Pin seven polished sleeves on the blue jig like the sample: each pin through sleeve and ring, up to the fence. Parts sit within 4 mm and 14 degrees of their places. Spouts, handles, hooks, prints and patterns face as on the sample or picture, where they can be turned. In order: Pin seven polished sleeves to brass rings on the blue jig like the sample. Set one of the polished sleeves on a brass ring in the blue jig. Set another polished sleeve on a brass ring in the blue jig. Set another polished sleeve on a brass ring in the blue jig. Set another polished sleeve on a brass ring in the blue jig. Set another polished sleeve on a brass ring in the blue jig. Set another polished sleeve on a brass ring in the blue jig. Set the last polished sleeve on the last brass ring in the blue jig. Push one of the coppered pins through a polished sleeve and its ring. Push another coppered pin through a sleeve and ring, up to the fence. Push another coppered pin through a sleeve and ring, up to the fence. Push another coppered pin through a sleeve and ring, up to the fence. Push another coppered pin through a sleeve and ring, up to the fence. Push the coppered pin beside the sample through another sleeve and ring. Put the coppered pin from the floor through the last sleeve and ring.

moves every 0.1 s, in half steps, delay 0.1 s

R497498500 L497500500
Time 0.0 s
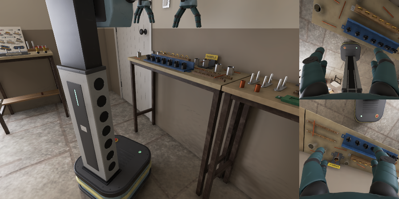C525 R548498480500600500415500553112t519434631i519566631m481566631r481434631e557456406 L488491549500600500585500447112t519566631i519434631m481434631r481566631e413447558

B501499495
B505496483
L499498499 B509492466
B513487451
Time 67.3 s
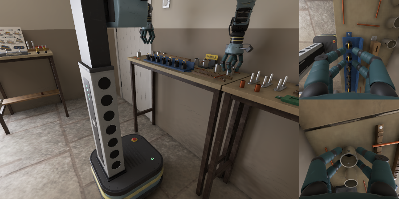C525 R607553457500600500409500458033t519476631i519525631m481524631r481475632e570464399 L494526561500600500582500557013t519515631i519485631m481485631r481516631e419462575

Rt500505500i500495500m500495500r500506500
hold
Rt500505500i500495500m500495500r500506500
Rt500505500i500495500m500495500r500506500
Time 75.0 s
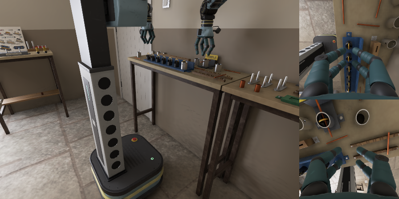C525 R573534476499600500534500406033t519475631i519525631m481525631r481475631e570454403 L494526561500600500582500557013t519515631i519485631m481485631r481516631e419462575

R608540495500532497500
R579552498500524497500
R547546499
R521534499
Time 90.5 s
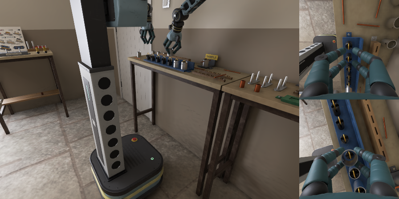C525 R531535507485589543594500533020t519482630i519518631m481518630r481483631e569448423 L494526561500600500582500557013t519515631i519485631m481485631r481516631e419462575

hold
R499510499496504499500
R499522499493508496500
R499534499490510493500
R499538499492510494500
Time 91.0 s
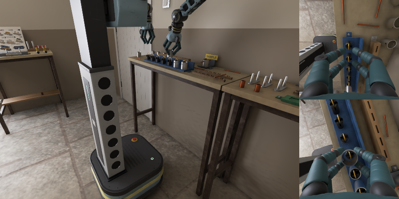C525 R531537507487590541595500531020t519482630i519518631m481518630r481483631e569449425 L494526561500600500582500557013t519515631i519485631m481485631r481516631e419462575

R499540499
R500540497
R499538496
R500534497
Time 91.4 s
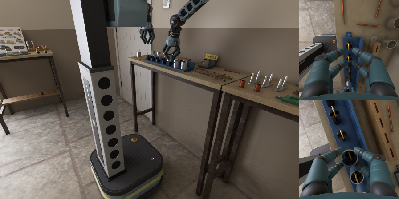C525 R531544507490592538596499527020t519482630i519518631m481518630r481483631e568452429 L494526561500600500582500557013t519515631i519485631m481485631r481516631e419462575

R499528496
R500522497
R500514497e497506508
R500508497t500503499i500494498m500495498r500506498
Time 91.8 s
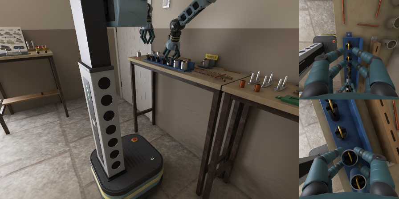C525 R531549507490592539596499527020t519482630i519518631m481518630r481483631e568456430 L494526561500600500582500557013t519515631i519485631m481485631r481516631e419462575

Rt500501500i500498500m500498500r500502500
Rt500499500i500501500m500501500r500499500
Rt500497500i500503500m500503500r500497500
Rt500496500i500504500m500504500r500496500
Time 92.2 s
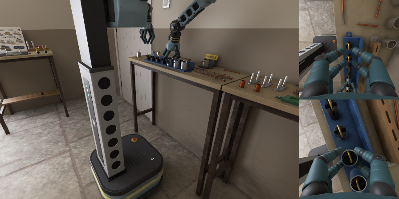C525 R531550507490592539596499527021t519482631i519519631m481519630r481482631e568456431 L494526561500600500582500557013t519515631i519485631m481485631r481516631e419462575

R499500499
hold
Rt500498500r500497500
Ri500501500m500502500
Ri500501500
Rt500499500i500501500
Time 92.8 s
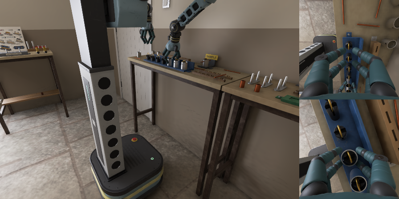C525 R531550507490592539596499527031t519476631i519524631m481524631r481476631e568456431 L494526561500600500582500557013t519515631i519485631m481485631r481516631e419462575

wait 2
R500494497 L497498503500498500500t500510500i500490500m500490500r500509500
R500488497 L491498514500494500500
R499470496499500499500 L480498539500486500500t500508500
R500452494 L467500566500476500500
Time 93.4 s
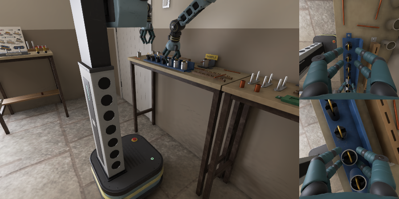C525 R531549507490592539596499527032t519476631i519524631m481524631r481476631e568456431 L493526563500600499581500558029t519523631i519478631m481478631r481522631e418462575

R509432486496500499500 L453500594500468500500
R517418472493500499500 L443502613500460500500
R536412448484500496500 L438510623501456501500
R552414424477500494500e496436425 L437524624503456500500
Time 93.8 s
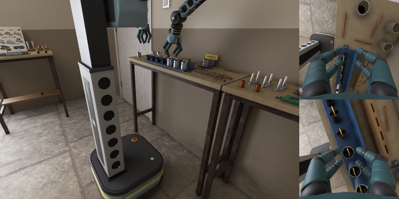C525 R533538504492593536596498527032t519476631i519524631m481524631r481476631e568449427 L486526579501600499569501572033t519525631i519475631m481475631r481524631e411463572

R566430404470500493500e496448417 L440546621503458500500
R573450395468498493500e495462415 L443566616503460500500
R576472389465498493500e496482419 L453578592501468501500
R577486390465500493500e499508425 L467576566504478501500
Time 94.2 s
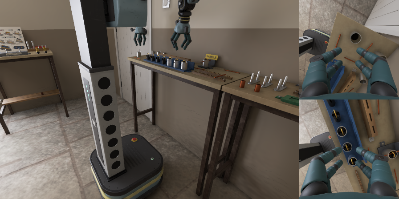C525 R544527489496598522596498528032t519476631i519524631m481524631r481476631e568440413 L476534599501600499550501587033t519525631i519475631m481475631r481524631e406463570

R570496397466500494500e501516435 L481556535504488501500
R562498411472500494500e500522446 L491536514503494500500
R543500435479500496500e500520463
R527500459486500497500e502520479
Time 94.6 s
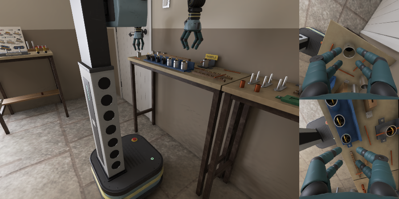C525 R554526474498600506596500528032t519476631i519524631m481524631r481476631e567441401 L473543606500600499543500590033t519525631i519475631m481475631r481524631e408465571

R513500479
hold
hold
hold
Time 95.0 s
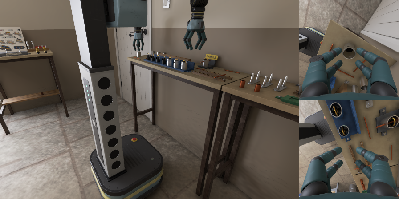C525 R558526469499600500596500528032t519476631i519524631m481524631r481476631e568444398 L473544606500600500543500590033t519525631i519475631m481475631r481524631e408465571

L500500497500496500500
L500504497500490500500
L500512497501480501500
R500500497 L500520497501474501500
L501524499500476500500
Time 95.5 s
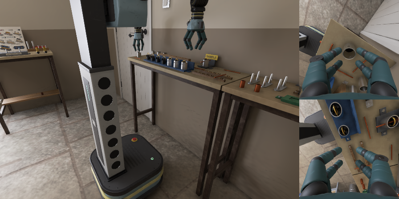C525 R558526469500600500596500528032t519476631i519524631m481524631r481476631e568444398 L473545605500600500540500592033t519525631i519475631m481475631r481524631e409465571

L501526499500482500500
L499524499
L499520499
L499514499501498499500
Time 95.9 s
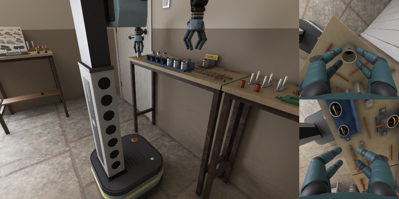C525 R558526469500600500596500528032t519476631i519524631m481524631r481476631e568444398 L473550606500600500527500596033t519525631i519475631m481475631r481524631e410466572

L500508497
hold
hold
hold
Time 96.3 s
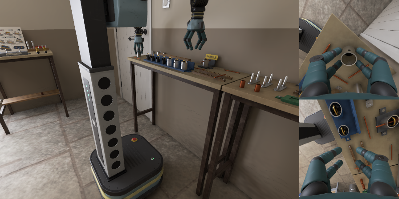C525 R558526469500600500596500528032t519476631i519524631m481524631r481476631e568444398 L473552606500600500526500596033t519525631i519475631m481475631r481524631e411466572

Lt500495500i500505500m500506500r500494500
hold
Lt500495500i500505500r500494500
Lt500495500i500505500m500506500r500494500
Lt500495500i500505500m500506500r500494500
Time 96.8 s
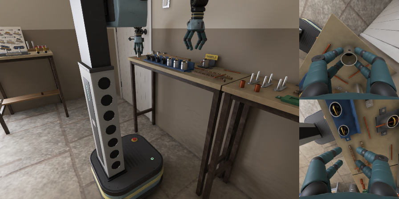C525 R558526469500600500596500528032t519476631i519524631m481524631r481476631e568444398 L473552606500600500526500596025t519521631i519479631m481480631r481520631e411466572

Lt500499500i500502500m500506500r500494500
Lt500497498i500504498m500504498r500496498
Lt500493497i500510496m500509496r500491496
Lt500492497i500511496m500510495r500490495
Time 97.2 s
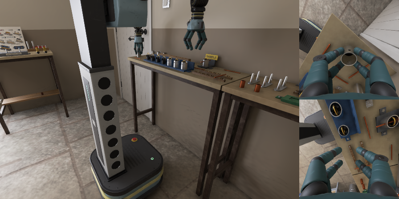C525 R558526469500600500596500528032t519476631i519524631m481524631r481476631e568444398 L473552606500600500526500596021t519518631i519481631m481483632r481516632e411466572

Lm500510496
hold
hold
L500494494500498500500r500492497
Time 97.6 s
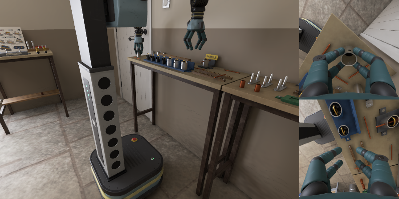C525 R558526469500600500596500528032t519476631i519524631m481524631r481476631e568444398 L473552606500600500526500596018t519516630i519482631m481485631r481515630e411467572

L503488489500494500500
L512470469500484500500
L523452446500470500500
L536430420500454500500
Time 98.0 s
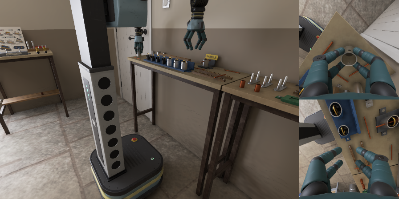C525 R558526469500600500596500528032t519476631i519524631m481524631r481476631e568444398 L474550604500600500523500597018t519516630i519482631m481485631r481515630e410466572

L547418400500442500500i500512496m500510496r500490497
L553420383500432500500t499492498i500513496m500512496r500489496e507486504
L556430377500428500500t499491497i500515495m500513495r500487495e521488510
L556450375497426500500e538490516
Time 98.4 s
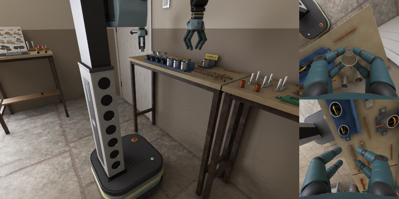C525 R558526469500600500596500528032t519476631i519524631m481524631r481476631e568444398 L482537587500600501488499599017t519516631i519483631m481485630r481515631e408464571

L556470377497428500500e549492519
L550488386497434500500
L542500403500444500500
L530510428499460499500
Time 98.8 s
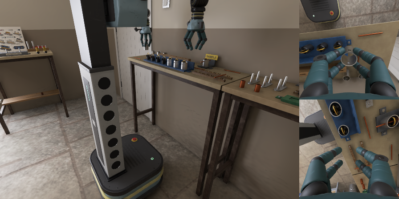C525 R558526469500600500596500528032t519476631i519524631m481524631r481476631e568444398 L490532570500600501454499589017t519516631i519483631m481485630r481514631e415463574

L519516456499476499500
L509512477
hold
hold
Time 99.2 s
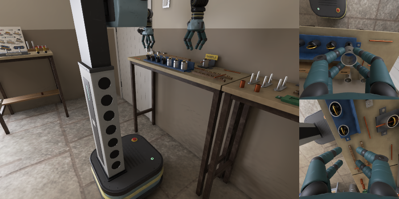C525 R558526469500600500596500528032t519476631i519524631m481524631r481476631e568444398 L494534560500600501438499579017t519516631i519483631m481485630r481514631e421463575

hold
L500510497
L500522497
L500534497
L501538499
